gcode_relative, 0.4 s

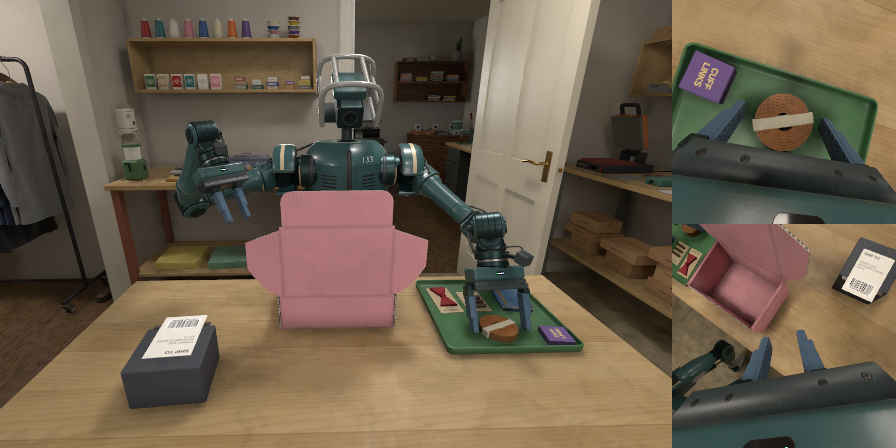R 480 -284 1057, 38 38 -84, 70 -71 -1, 36. L 647 281 862, 48 2 -87, 5 -100 0, 102. Base. Camera 1244 -84 1303, -94 4 -33, 4 100 0

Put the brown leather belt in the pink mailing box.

T2 G91 G1 X-0.1 Y0.1 Z-5.4
